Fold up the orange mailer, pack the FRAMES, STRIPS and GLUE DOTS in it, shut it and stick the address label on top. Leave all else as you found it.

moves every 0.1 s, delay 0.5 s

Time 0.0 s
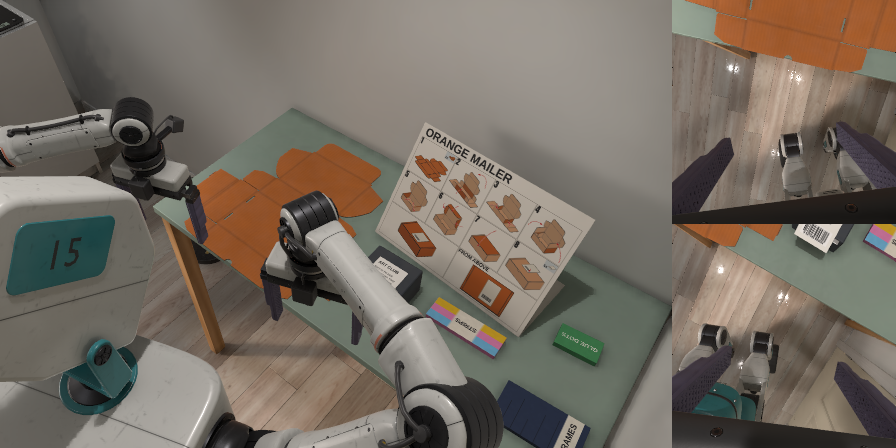C549 R494700367500600500594500467128e531637302 L421706425500600500595500467128e348650409

hold
R500497500 L500497500
R500491500e500491500 L500491500e500491500
R500483500e500482500 L500483500e500482500
R500477500e500478500 L500477500e500478500
R500474500e499478500 L500474500e501478499
R500477500e499479500 L500477500e501479499
R500480500e500480500 L500480500e500480500
R500482500e500480500 L500482500e500481501
R500486500e501481501 L500486500e499482501
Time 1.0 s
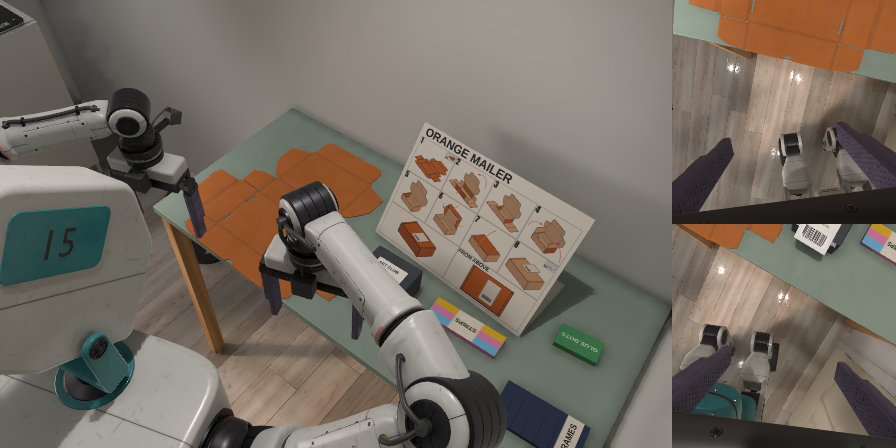C549 R494693367500600500594500467128e531631302 L421699425500600500595500467128e348644408

Re502489501 Le499489501
hold
hold
hold
hold
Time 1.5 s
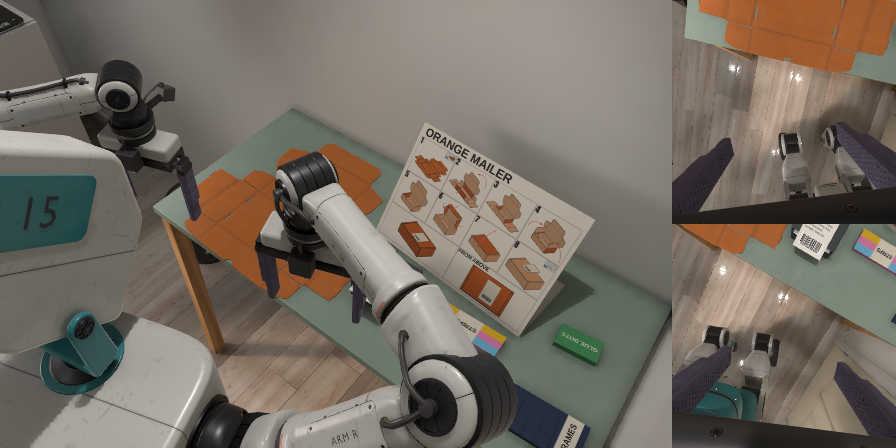C549 R494682367500600500595500467128e531619302 L421688425500600500595500467128e348633408

hold
R501499500
R503499501501501500500
R507498501502503501500
R511496501503504502500e503505488
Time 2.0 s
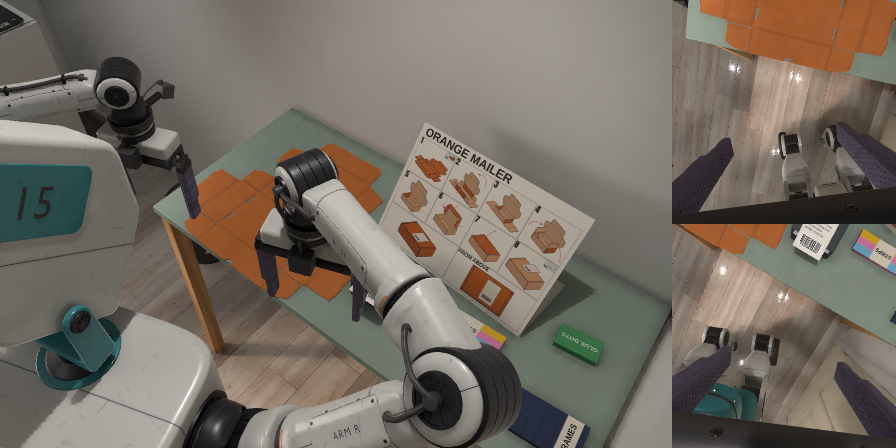C549 R494682367500600500595500467128e531619302 L421688425500600500595500467128e348632409

R515495501504505502500e503506484
R517495501505506502500e505508482
R520495501506507503500e507511481
R523496501506508503500e508514479
R525496500507508504500e508517478
R527497499508508505500e509521477
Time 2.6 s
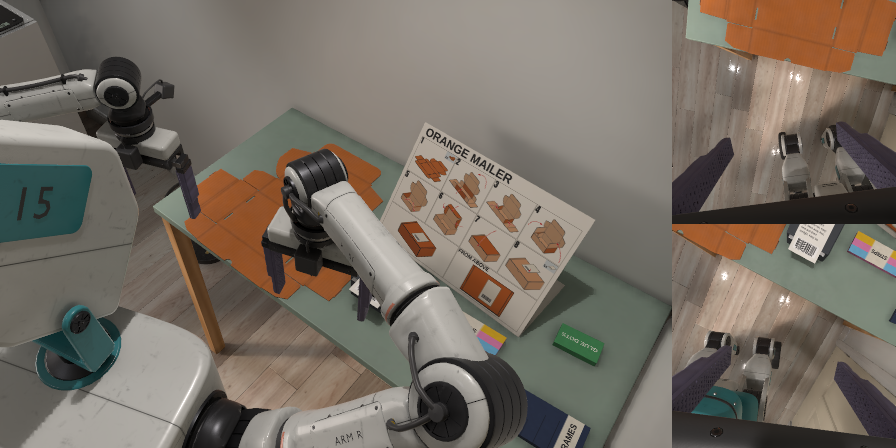C549 R498681368498600504593503463128e533621297 L421688425500600500595500467128e348632409

R527499499508508506500e510524478
R527501500507508506500e510526480
R525504501507507507500e511530483
R523507502508506508500e512534485
R521510504507505508500e512536489
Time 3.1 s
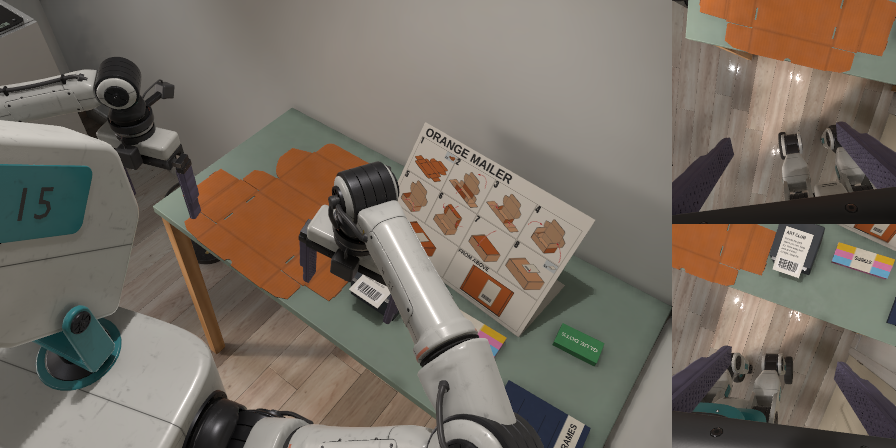C549 R510678368492598517586515451128e538630285 L421688425500600500595500467128e348632409

R516513507507503508500e512537495
R511515511506502508500
R506517515506500508500e512536507
R501518518505497508500e513538514
R495518522504495506500e513534521
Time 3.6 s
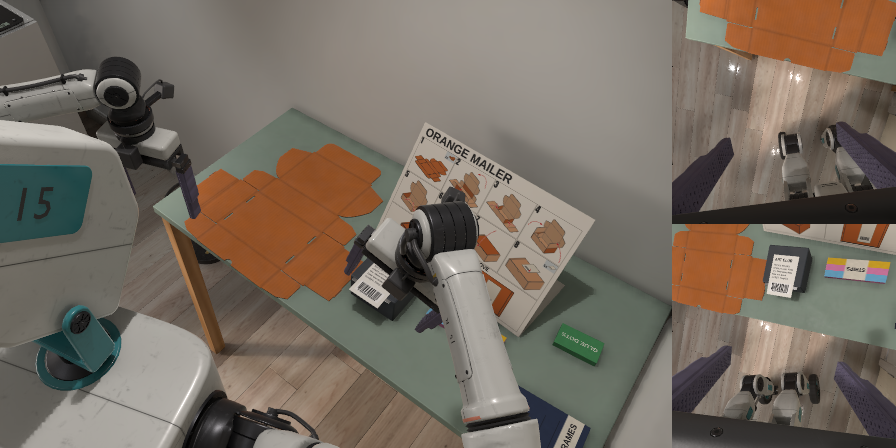C549 R524680368481592533575536445128e544649276 L421688425500600500595500467128e348632409

R489517526503494505500e511532527
R483516529503493504500e510527532 L500500500e500500500
R477517530501492503500e509521537
R470519531498491502500e507516544
R466524528494492502500e504510546
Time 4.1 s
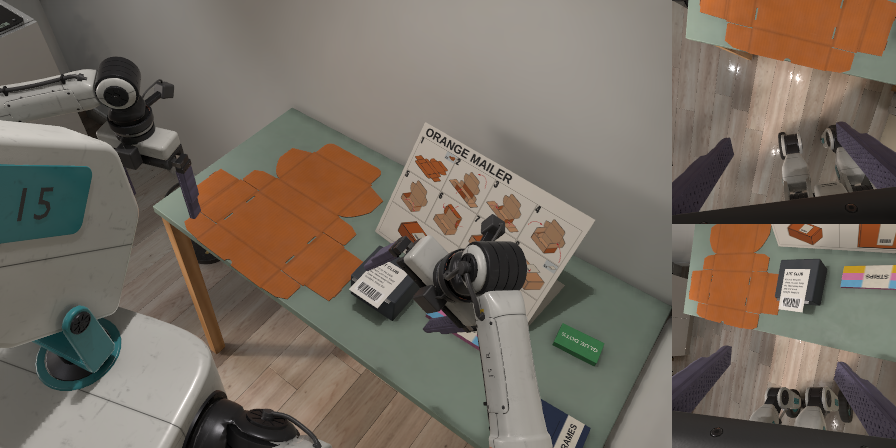C549 R527689376466583543568554450128e551669282 L421688425500600500595500467128e348632409

R465525524491493501500e501505546
R465523521491493498500e498501547
R466521519492493495500e495497546
R469520516492493493500e492493545
R473519513492494491500e491487540
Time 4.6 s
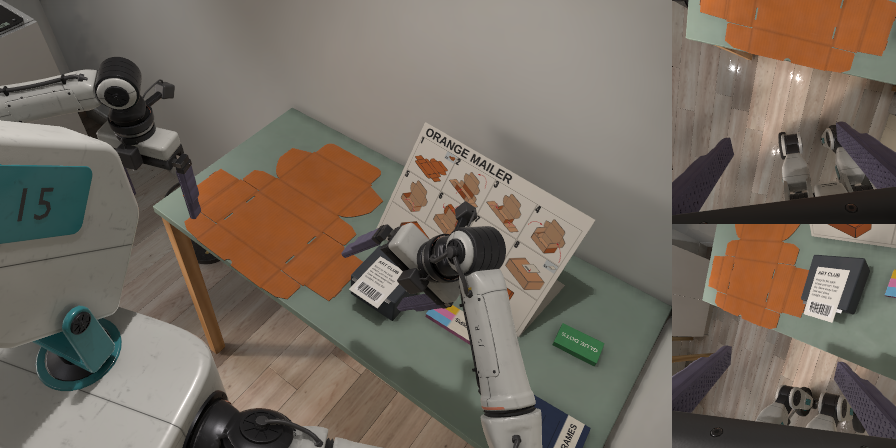C549 R515699392454581537571558461128e555680304 L421688425500600500595500467128e348632409

R477517511493495489500e489483537 Le499501500
R481515509494495488500e487483534
R486513507496496488500e486482530
R491512506497497488500e487482524
R495510506497497488500e487481521
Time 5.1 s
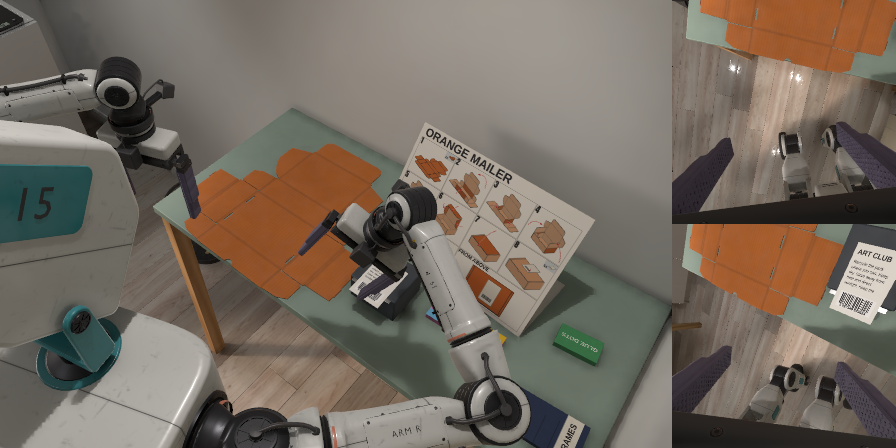C549 R497712403457589515581545462128e552677330 L421688425500600500595500467128e348632409

R498507506498498488500e486481520
R500506505498499489500e487483516
R501505503499499490500e489485512
R502503503499499492500e491488509
R502501503500499494500
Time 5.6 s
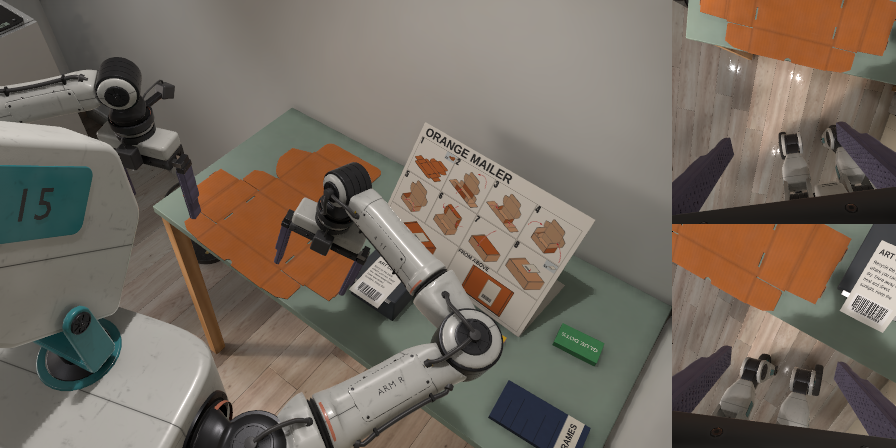C549 R488720407478598503591521465128e544667346 L421688425500600500595500467128e348632409

R502501502500500496500
R501501501500500498500
hold
hold
B500500501
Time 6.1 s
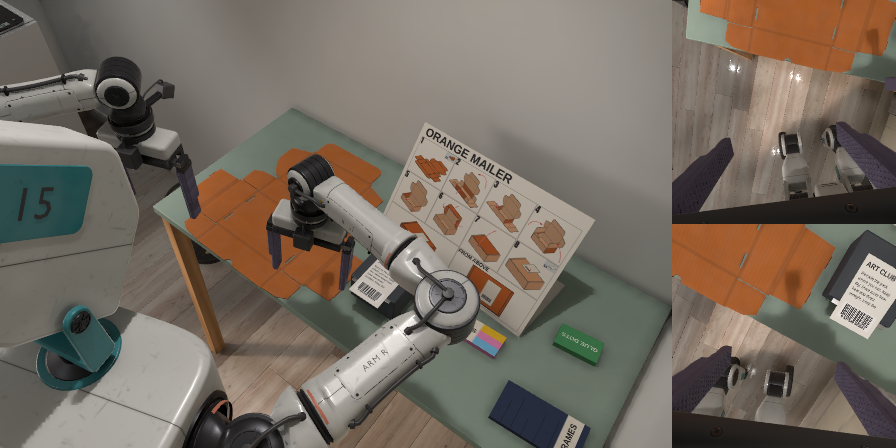C549 R489722410497600500594503467128e539660352 L421688425500600500595500467128e348632409

B500500508
B500500520
R499500500 L499500500 B500500534
B500500546
L499500500 B500500556
R499500500 L499500500 B500500564
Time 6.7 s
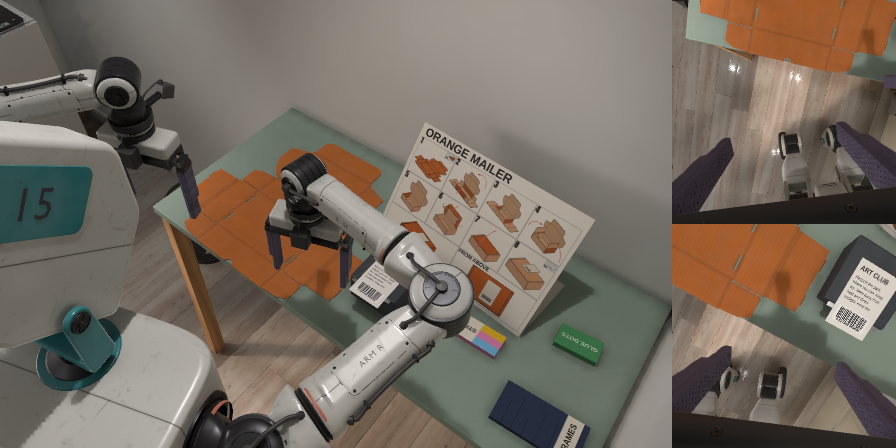C549 R489723410500600500595500467128e538660354 L420688425500600500595500468128e347632408

B500500569
B500500573
B500500573
R499499500 B500500571
B500500567
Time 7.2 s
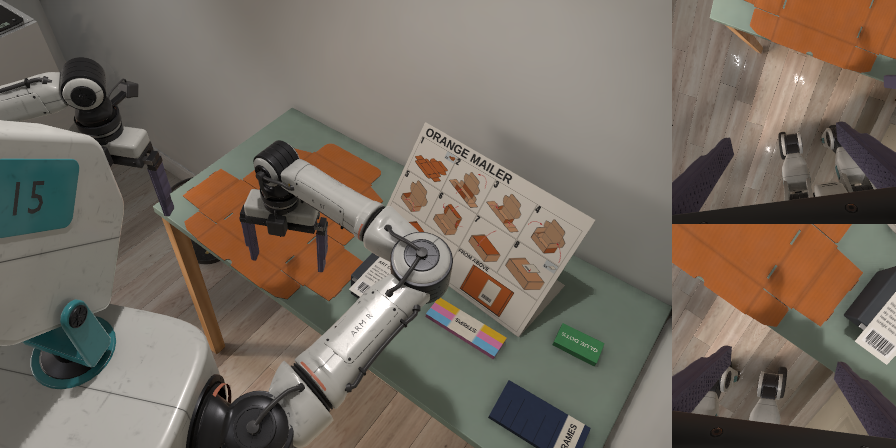C549 R472723421500600500599500483128e528660376 L402688424500600500599500484128e331632393

R500500500 B500500560
B500500550
B500500539
R501500500 B500500527
B500500514
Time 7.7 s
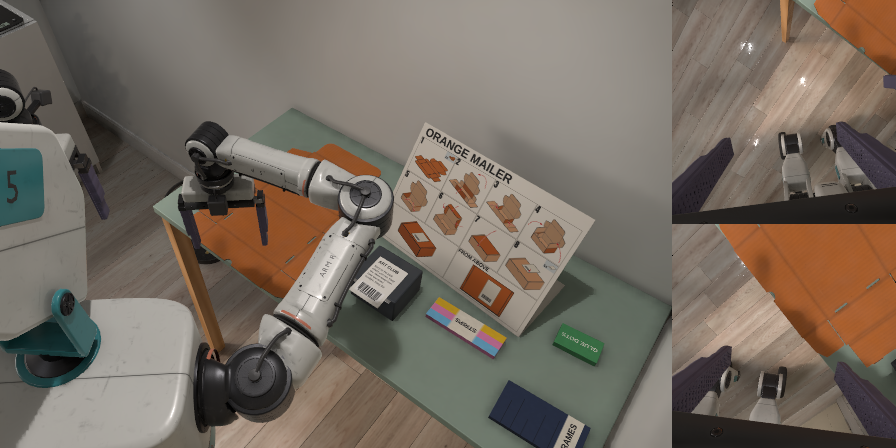C549 R440723432500600500599500511128e507660404 L373688415500600500599500511128e313632367

R502500500 L501500501 B503500503
B512500499
B524500499
B535500500
B545500500
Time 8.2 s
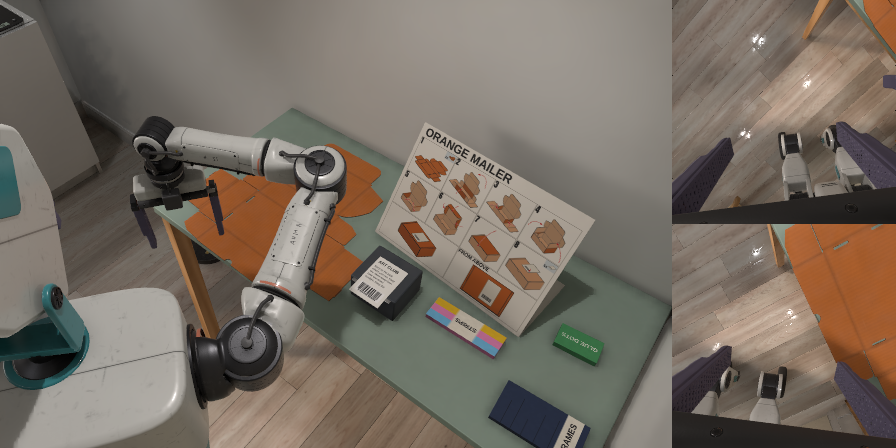C549 R422723434500600500596500526128e494660415 L357688407500600500596500527128e307632353

B553500500
B559500500
B563500500
L500500500 B564500500
B563500500
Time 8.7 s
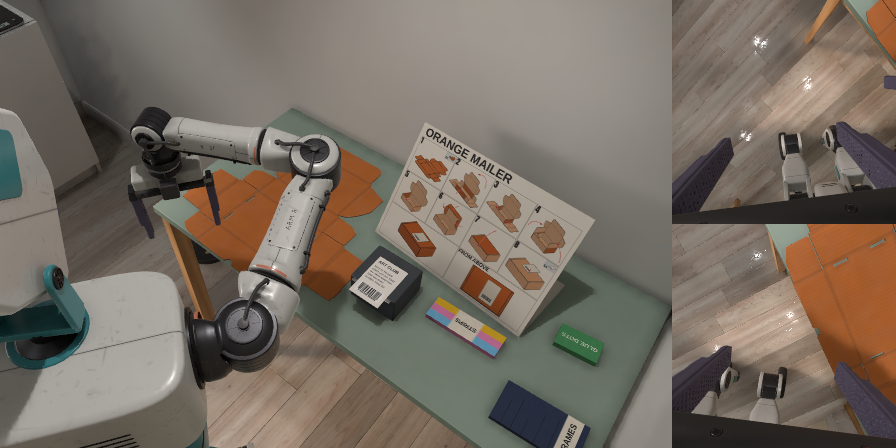C549 R419723445500600500596500526128e491660429 L354688419500600500596500527128e303632367

R500500500 B560500500
B555500500
B548500500
B539500500
B529500500
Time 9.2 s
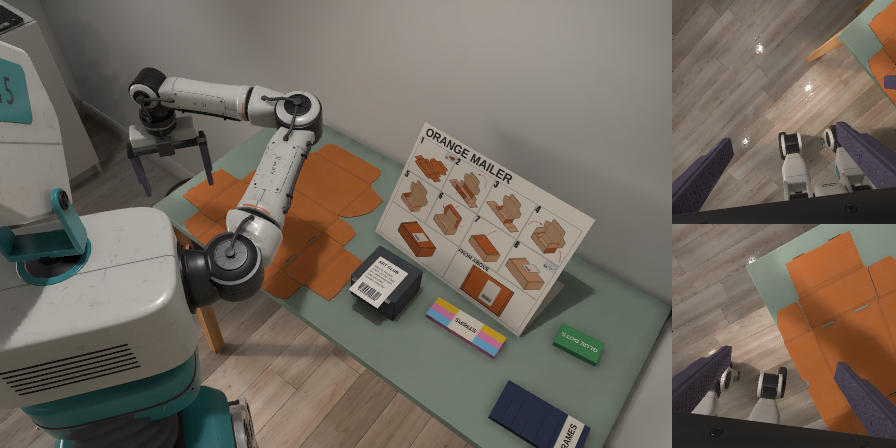C549 R410723478500600500596500526128e482660462 L346688452500600500596500527128e294632401

B517500500
B506500499
B500500494
B499500486
B500500476
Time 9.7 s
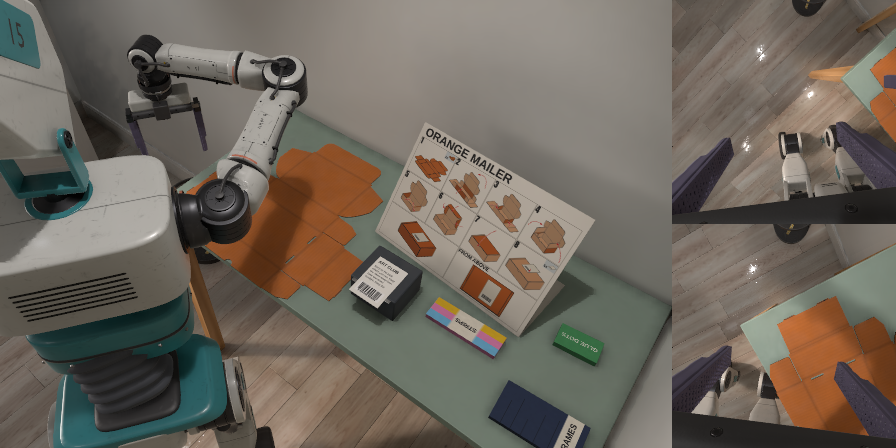C549 R403723504500600500596500526128e476660486 L338688478500600500596500527128e288632424

R501500501 L501501501 B501500466
B501500458
R501500500 L501500500 B500500450
B500500443
B500500436
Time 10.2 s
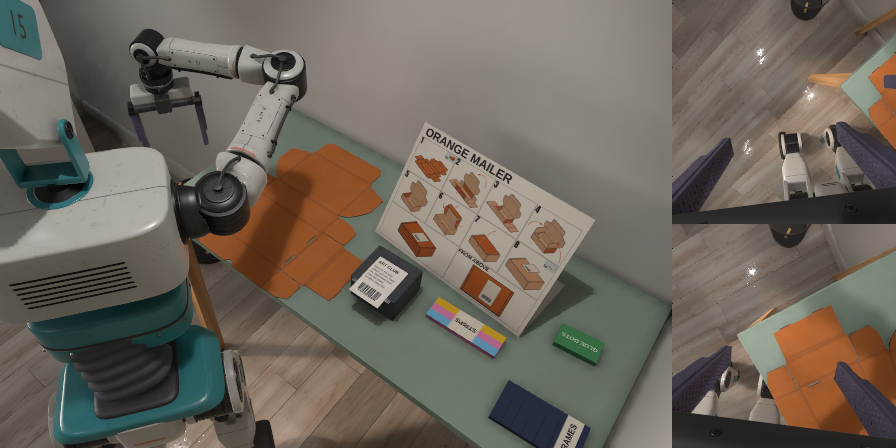C549 R406723506500600500597500524128e479660484 L341688481500600500597500524128e289632430

R501500500 L501500501 B500500431
B500500427
B500500424
B500500422
B500500421
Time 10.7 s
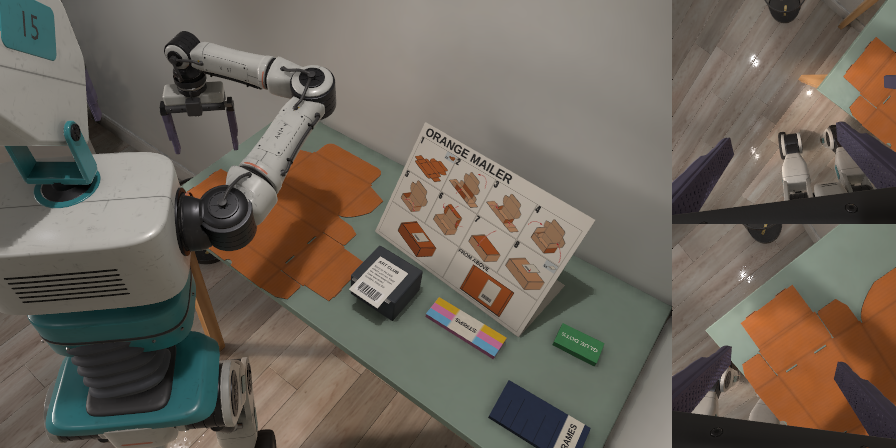C549 R428723503500600500600500505128e497660465 L359688491500600500600500505128e300632451

B500500421
B500500422
B500500425
B500500430
B500500435
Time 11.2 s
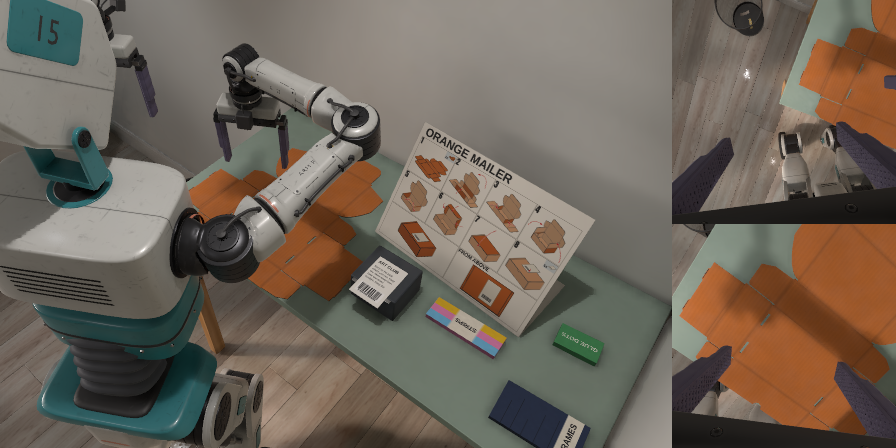C549 R461723489500600500597500476128e516660433 L391688497500600500597500476128e323632477

B500500441
B500500447
L499500500 B500500455
B500500463
R499500501 B500500473
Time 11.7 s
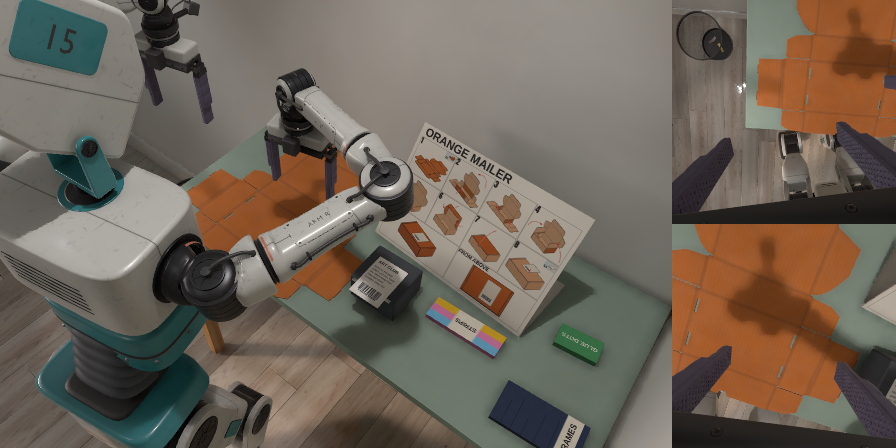C549 R487723466500600500586501449128e524660398 L423688494500600500586500450128e351632494

B500500482
B500500491
L499500501
hold
hold
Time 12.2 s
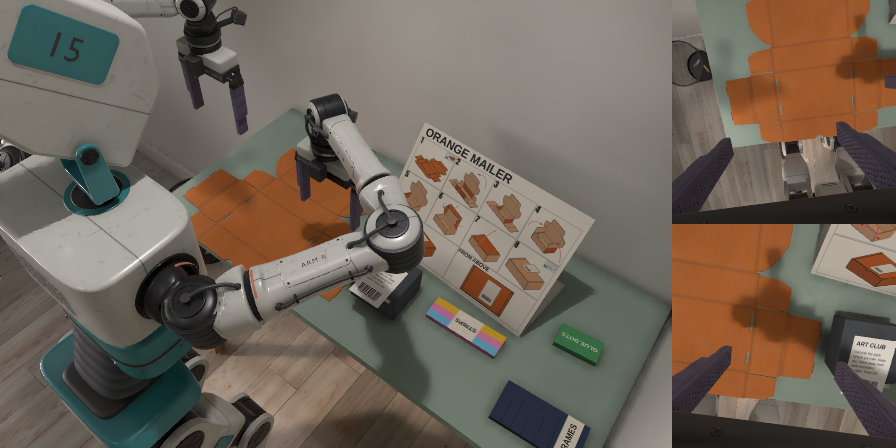C549 R499723449500600500576501435128e524660377 L441688488500600500576500435128e369632500

hold
R503508507500500500460 L501520511500500500460
R505517514501499501460 L501540523499499499460
R507523519501499502460 L501550530498499499460
R508525520501499501500 L501551531499499498500e493524513
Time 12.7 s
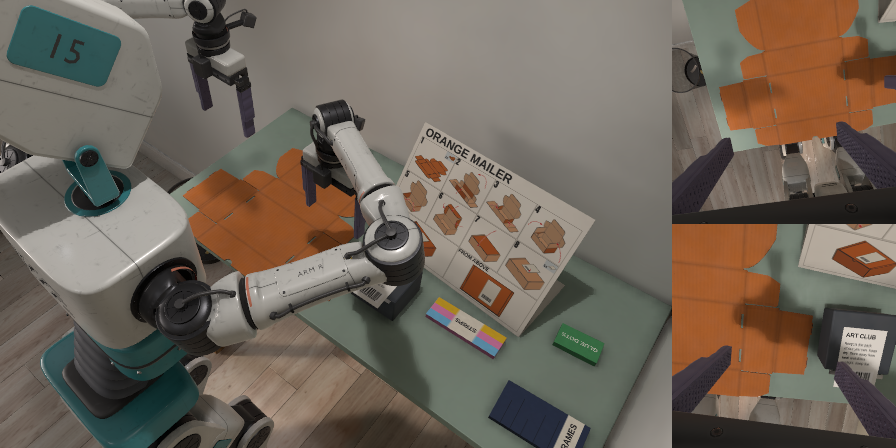C549 R501723447500600500574500433128e524660375 L443688487500600500575500433128e370632500

R508525521502499501500 L501551530e494522511
R508525521502500501460 L501551530500499498460e496525511
R508524520502500501460 L501552531499499498460e498526510
R507523519502499501470 L501551531499499498470e500525508
R506519517 L501549529
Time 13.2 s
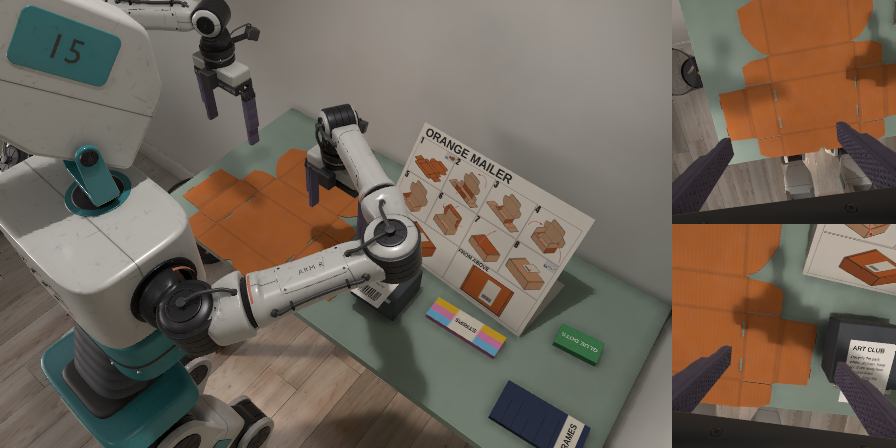C549 R503730453498600501575502434120e523665381 L444705497501600498575498434120e368642507

R505516515502499500500 L501546528500500499500
R505514513 L501539524500500498500
R504512510 L501531518
R502507505501500501500 L501517510
L501505503
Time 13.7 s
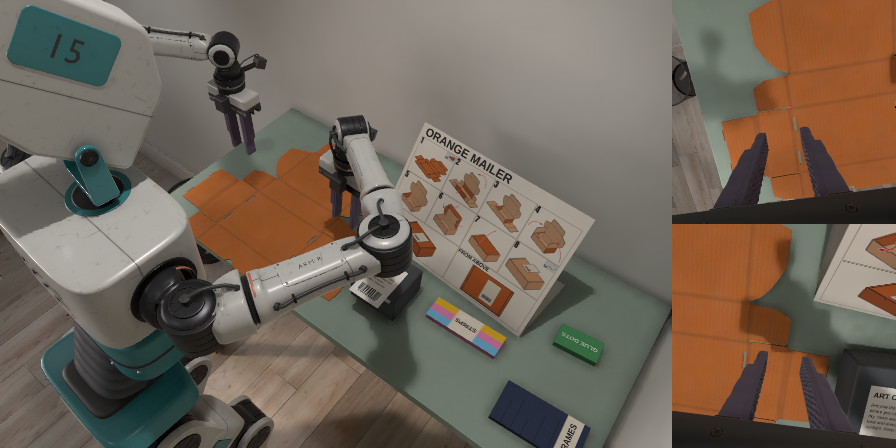C549 R507744464495600503576506435040e521672389 L444733514504600496576495435039e368657512

R500500500
L500499500500499500500
hold
R500503500 L500503500
R499519500 L499519499e503507501
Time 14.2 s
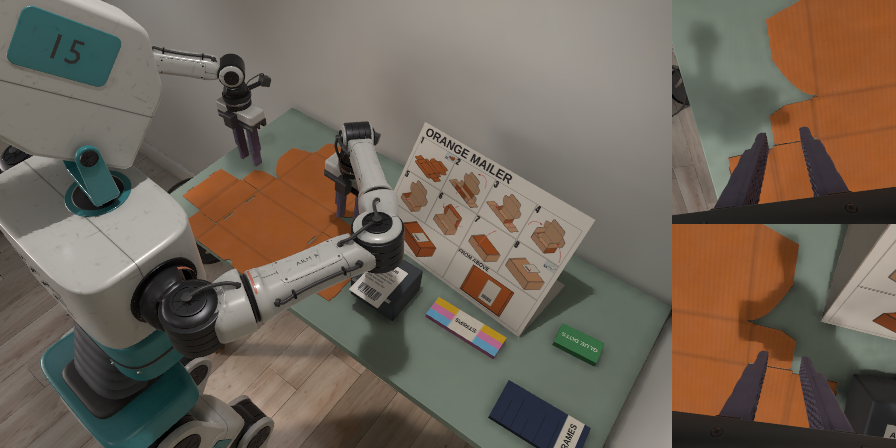C549 R509750469494600505576508436040e519675391 L445750524505600496576493435039e369665513

R497535500 L499536500499501499500e504512501
R498536500 L500536500e504515501
R499525501 L500525500
R499513501 L501513499
R498507501 L502506499
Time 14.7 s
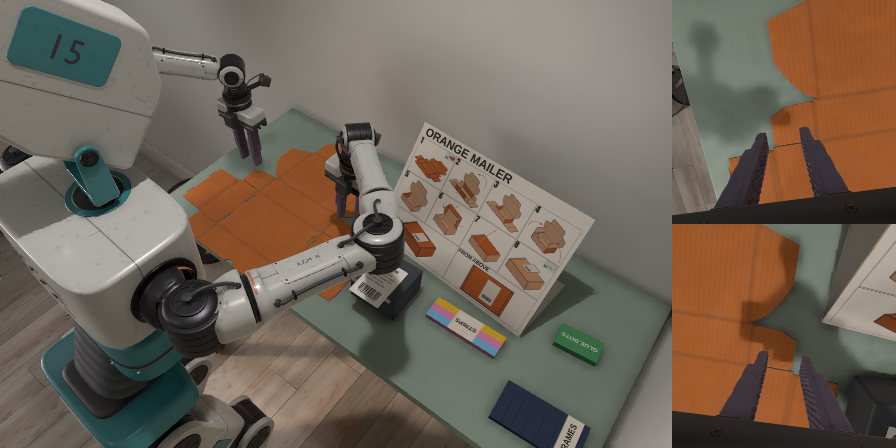C549 R509751470494600505576508436040e519676392 L445751523505600496576493436039e370666513

R495506504 L505506496
R491505507 L508505493
R491499507501500502500 L509499492499500499500
R492493506 L508493493
R492487505 L508487493
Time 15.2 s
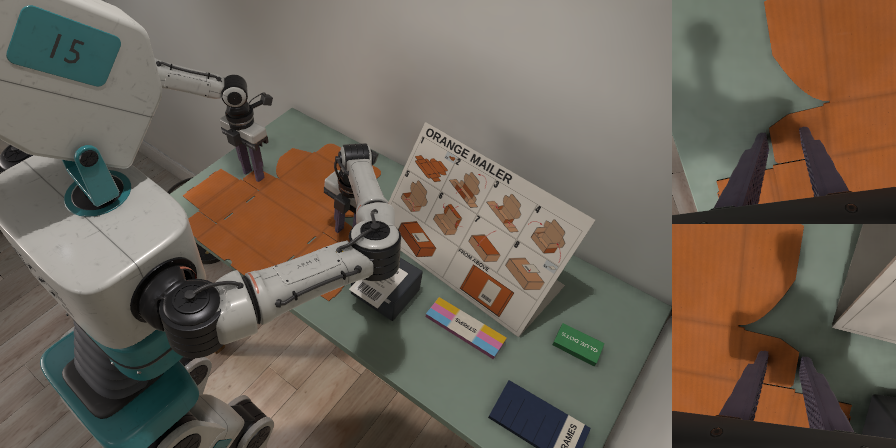C549 R508764470495600505576507436040e518682393 L444764523506600495576492435040e372671513

R490482507 L509482492
R489482508 L510482490
R490486508 L509486491
R499497500504500505500 L499497500496501495500
R510509491506500507500 L489509508494501493500e478508504
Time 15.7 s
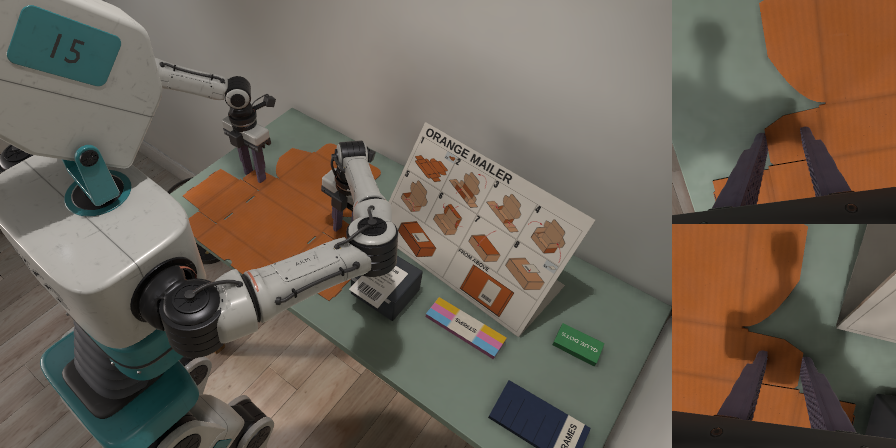C549 R507763471496600504576506435042e517681395 L446763523504600496576495436042e373670513

R510519490505500506500 L489519509495500495500e484511503
R504520496503500503500 L496520504497499497500e494510501
R496514503 L504513497499500498500
R492503507 L508503493
R490493509 L509492492
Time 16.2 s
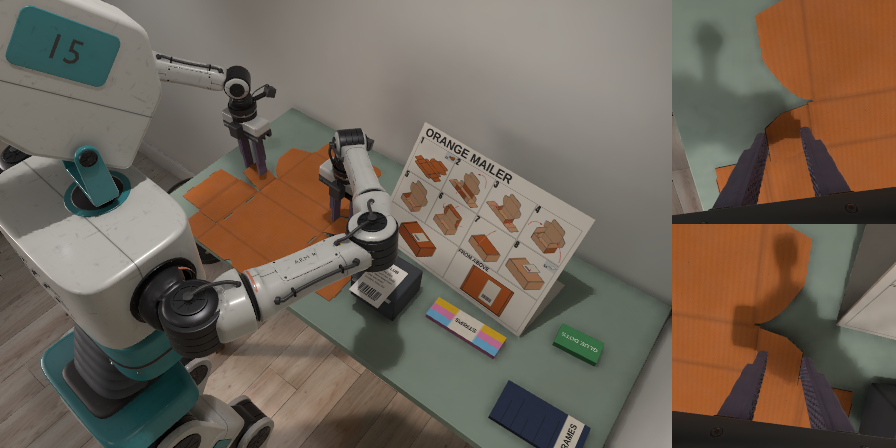C549 R507757471492599507576510435040e520680391 L446757522508599494576490435039e369669514

R493482507 L508482494
R487473511 L513473489
R481471515502499502500 L518471484499500498500
R475475521503499504500 L525476478497500497500
R474481523504500505500 L527481477495500496500e512493497
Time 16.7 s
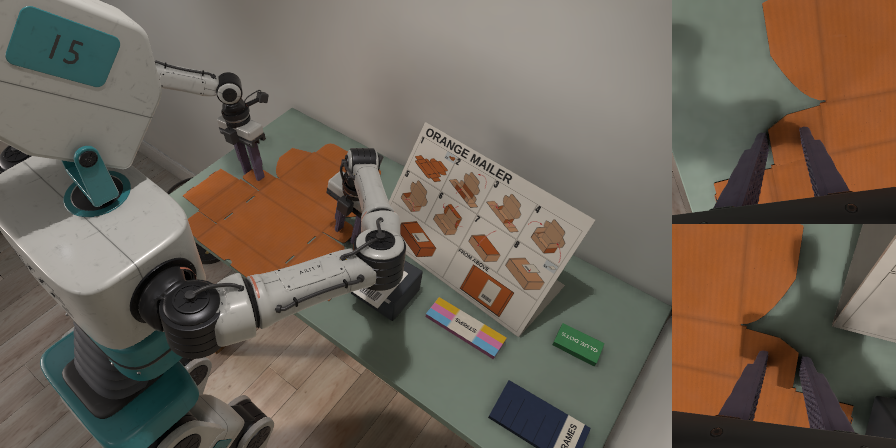C549 R507763470489599510575515436041e519683390 L445763522511599491575485436041e369671514

R474488522506501507500e495499509 L526488478494500493500
R475496521508500509500e498503503 L525496479493500491500
R477506520510500511500e500516499 L523506480491500489500
R479514518511500513500e502525493 L521515483489500487500
R484518514511500513500 L517518487488500486500
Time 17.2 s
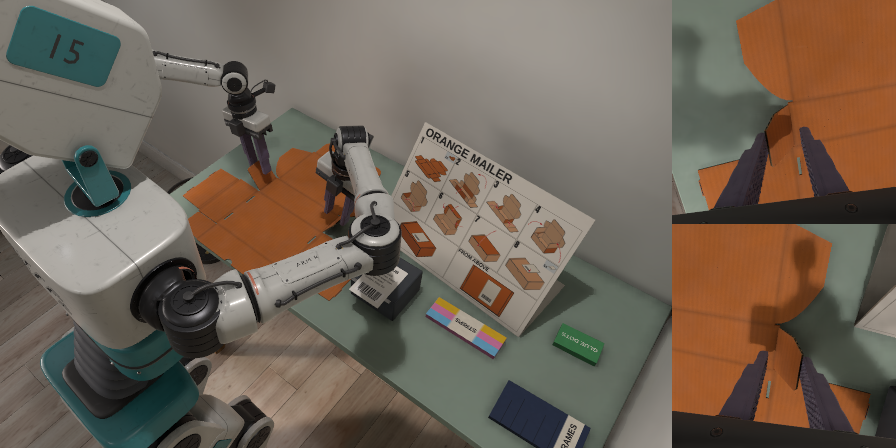C549 R498750478486598512575519437040e517678396 L454750515514598488575482437040e373666513

R488521510510500512500 L511521490489500487500
R494518506509500509500 L507518494492500490500
R497513502505500505500 L503512498496500495500
R501498499499500499500 L499498501502500502500
R505487496493500492500 L495487504507500508500
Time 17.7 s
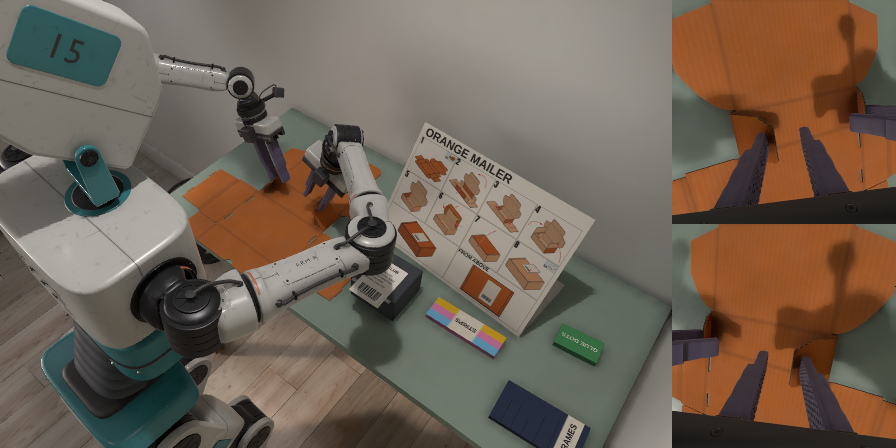C549 R486752489467590528569543442040e517687395 L467753504532591473569458442039e372675513

R513478489488500486500 L487478511511500513500
R521473481487500484500 L479474518513500515500
R527473476488500485500 L472473523513500515500e503465497
R528475472489500488500 L468474523511500513500
R513483462491500491500 L461483506508500510500
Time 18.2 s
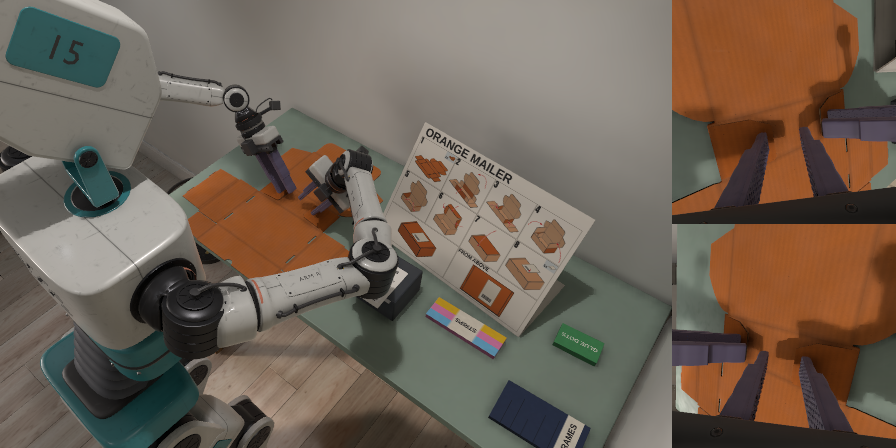C549 R484757490460585534565553445039e517689393 L469757503539586467565448445039e371678513

R494494452493500492500 L453495487506500508500
R483502448495500494500 L451502476505500506500
R479505449496500496500 L453505472503500505500e467493499
R478508451497500498500 L455508469502500504500e469496498
R476510452497500499500 L456509468501500503500e469499497
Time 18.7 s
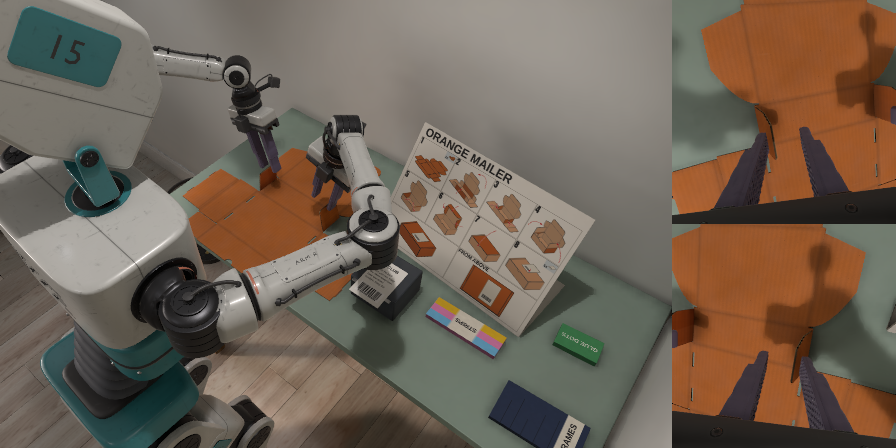C549 R496743478484598515575522437040e519674392 L455743512517598487575479437039e368662513

R474511452497500499500 L458510467e470503496
R474511455 L460511468500500502500e471506496
R477510461 L465510472e476507496
R482508469498500500500 L473508478e481506496
R490505482 L484505487500501501500
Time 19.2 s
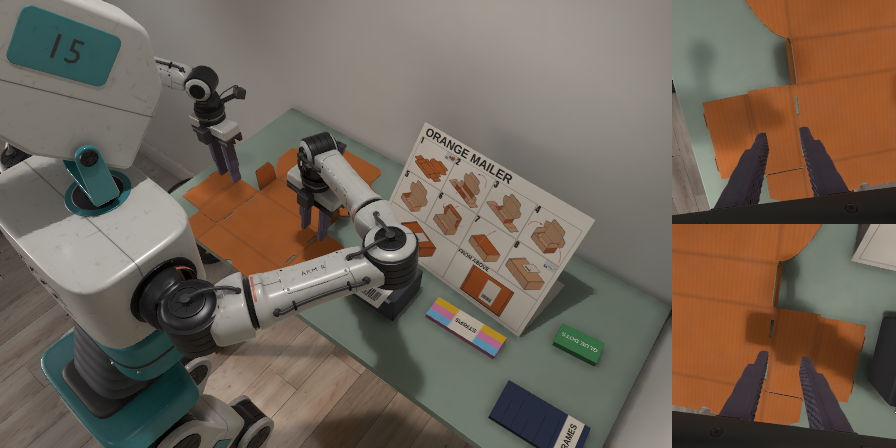C549 R486745450493599508576510436040e525671377 L429745498508600495576491436039e350659512

hold
L500500500
hold
R500503500 L500503500
R500519501 L501519500
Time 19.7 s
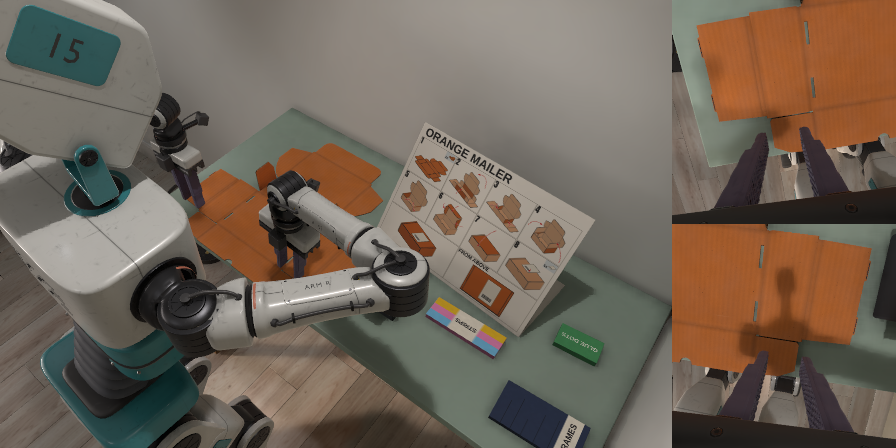C549 R474750430495600505576507435040e527673369 L410750484506600496576493436039e338663510

R500535502501500501500 L502535501
R500534502e499515502 L502534501
R500524501 L501524499500499499500
R499514501 L500514499
R498507501 L501507499
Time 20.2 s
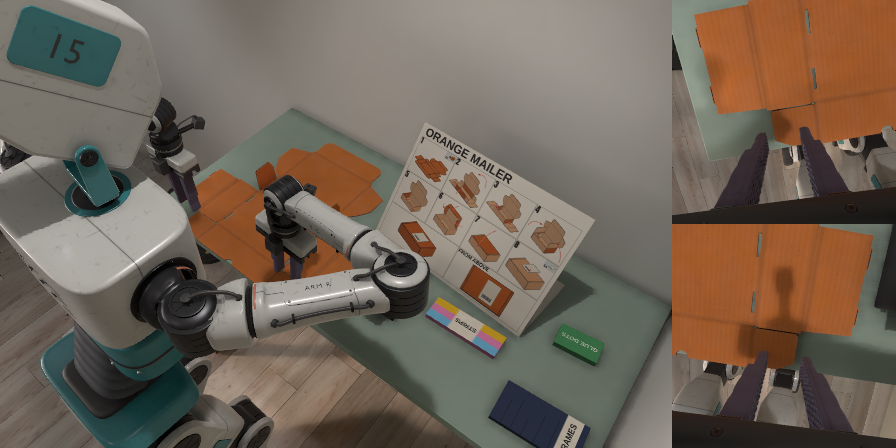C549 R474751429495600505576507435040e527675370 L410751483506600496576493435039e339664510

R495506504 L505506496499500500500
R492505507 L508505493
R491500507 L508500492
R492494506 L507494494e502495500
R492487507 L507487494
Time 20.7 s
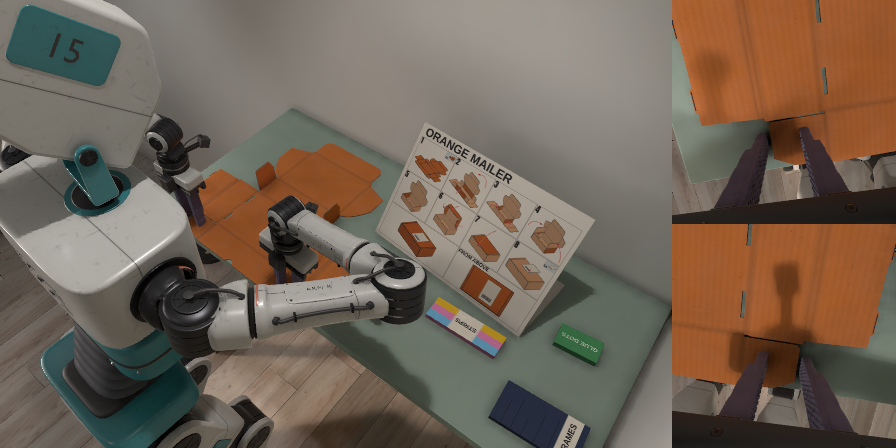C549 R474764430495600505576508435040e526680372 L411764483506600496576493436040e343668512

R491482508 L508482493
R489482509 L510482491
R490485508 L509486492
R500496500505499506506 L499497500496501495506
R510509491507500508500 L489510509494501492500
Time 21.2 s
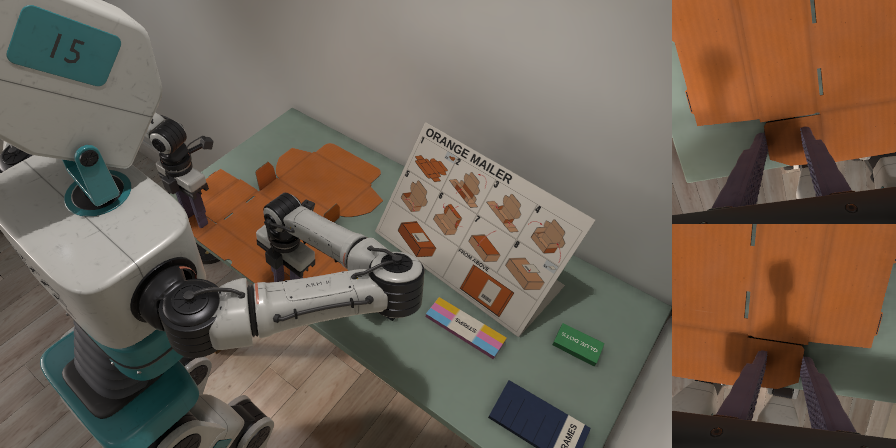C549 R473763431496600503576505435043e526679374 L412763482504600497577495436043e346666512

R511519490505500506510 L489518509495500494510
R504521496502500502500 L495520503498500497500
R497514504501500501490 L504514498499500499500
R492502507500500500500 L508503494e511506503
R491494509e499494513 L510493492
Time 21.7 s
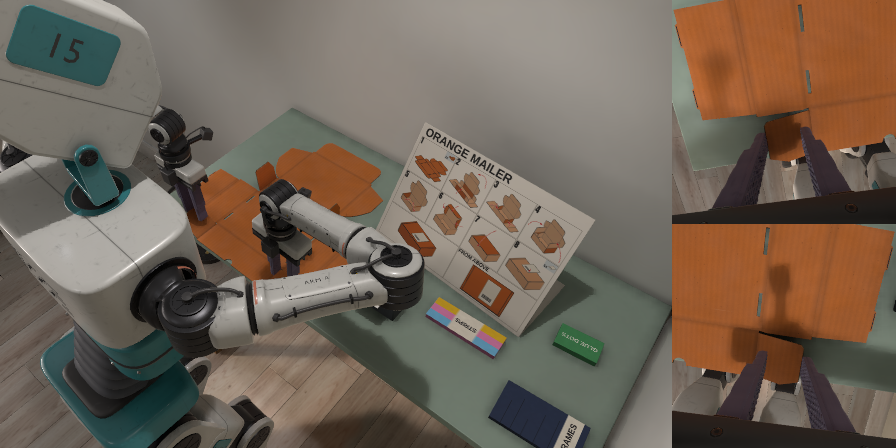C549 R473757431492599507576511436040e527678367 L412758482508599494576490435039e337667510

R492483508e499488510 L508483494
R489474510 L511474491
R482472514502500502500 L517472485499500499489
R476475520503500504500 L524475479497500497500
R474481523504500505500 L527482477496501495500
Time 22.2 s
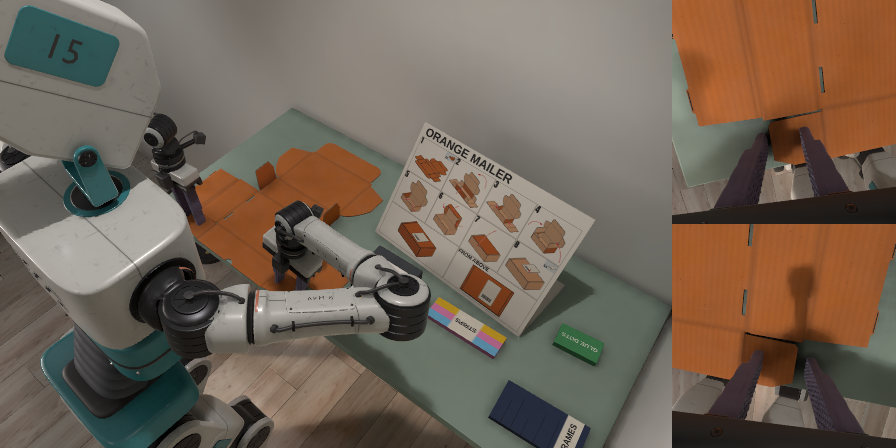C549 R473763430489599510576515436051e527680367 L412763482511599490576485436040e337670511

R474489523506500507500 L526489478494501493500
R475497521508500509500 L525497479492500491500
R477506520510500511500 L523506480490500488500
R479513518511500513500 L522513482489500486500
R483518514511500514500 L517518486489500486500
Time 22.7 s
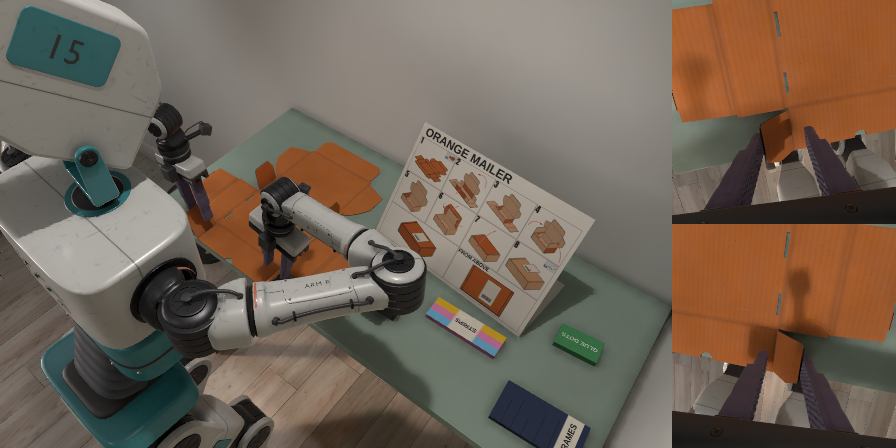C549 R465750438486598512575518437040e525675377 L420750475514598489575482437047e346665512

R488520510511500513500 L511520490490500488500
R493518505508500509500 L506518495492500491500
R497512502505500505500 L502512498495500494500
R501498499499500499500 L499498501501500501500e502495501
R505487496493501492500 L495487504507500509500
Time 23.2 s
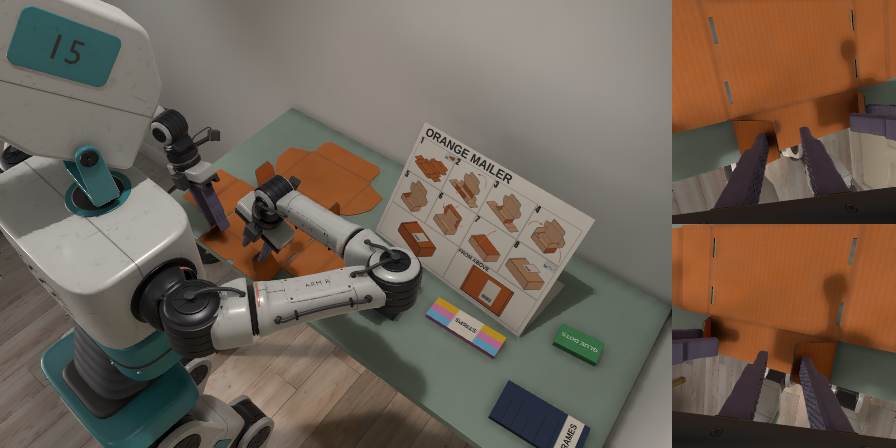C549 R452752449467590527569543442040e525686374 L433753464533591473569458441040e344673512

R514478489489501487500e500467522 L487478511511500514500
R521474482487500484500e500463519 L478474518513499515500
R527473477487500485500e500467510 L472473523513500515500
R529474475488502488540 L474474524510498513520
R521483483490515494540 L493482515499484508500
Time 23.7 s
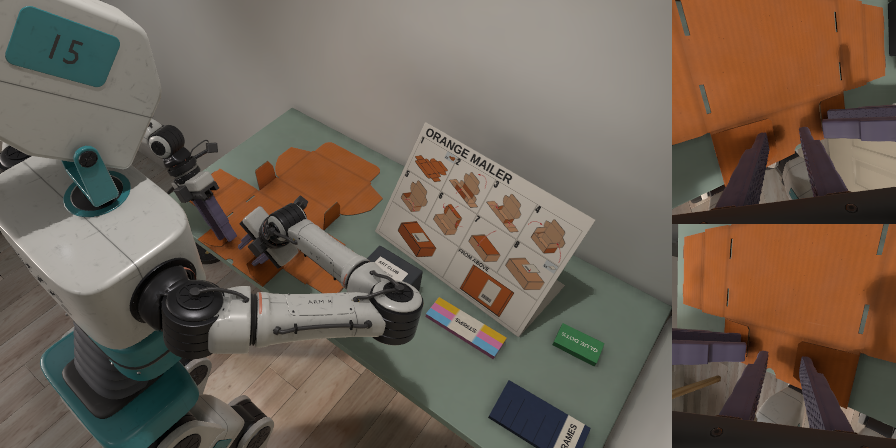C549 R450756450460585534565552445040e525688372 L435757463539585466565448444039e343674512

R510492493492528500540 L515491505490470504500
R505497498493534502540 L526497501486464503500e513497502
R504498498493536502540e500493502 L528497501486462502540
R503498498493536503528e498493504 L529497502486462502540
R502498499494536503500 L531498503485463503523
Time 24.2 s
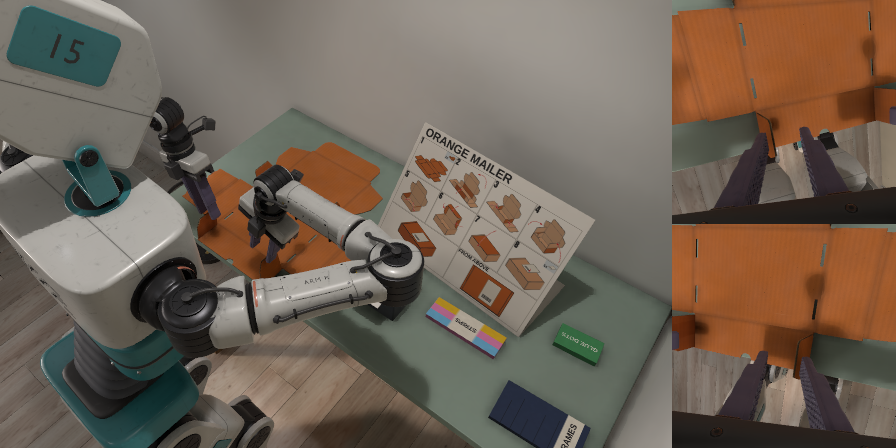C549 R463743440483597515571522433040e525672375 L424743473518597485577477441040e344664511

R501500500494536502500 L533499505485463504500
R500501500494536502500 L535501505485463505500
R500501500495536501500 L535506506484464506500
R500501500496534501500 L533511506485467506500e524504501
R499501500496530501500 L522521504490477504500
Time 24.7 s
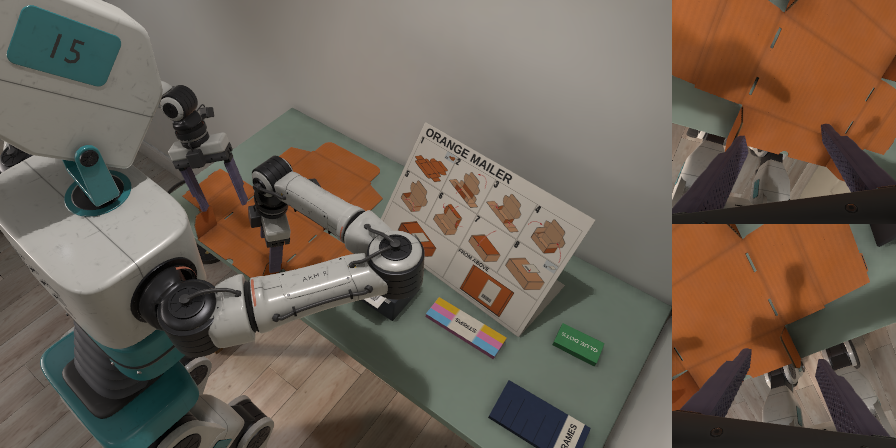C549 R465741438488599511514513402092e525669377 L438741474526593476596476511104e351663513

R499501500497524501500 L511528503496488501500
R499501500498513501500 L504521502499496500500
R500501500499504500500
hold
hold
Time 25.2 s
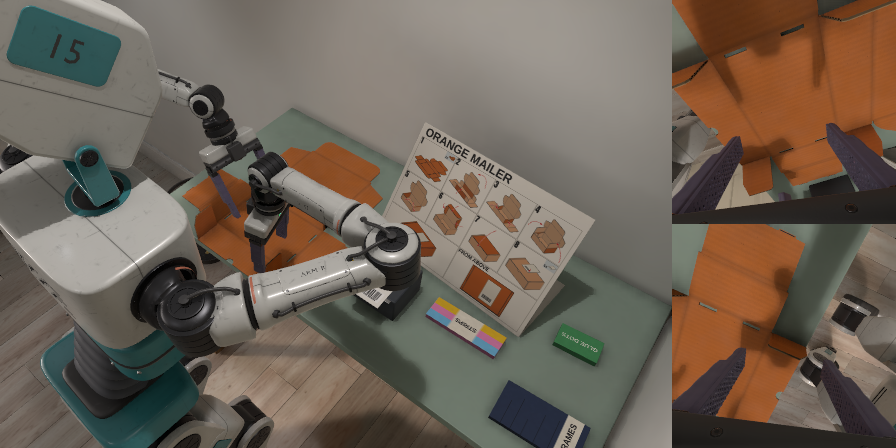C549 R465741438492599508449503414094e524668380 L457745477534589470569498572104e363666514

R501518500500498500500e500506501 L499519500500498500500
R503536501500497500500e501515501 L500537500500497500500
R502538502 L500535500
R502529503 L500523501
R505513506 L499516500
